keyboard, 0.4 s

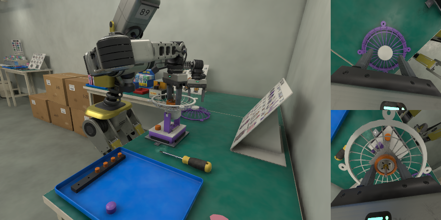R 41 201 701, 0 100 0, -51 0 86, 56. L 194 273 996, 0 97 -26, -100 0 1, 70. Base. Camera 375, 1 33 94, 100 -3 0

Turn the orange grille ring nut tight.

R> f1 e47 x10
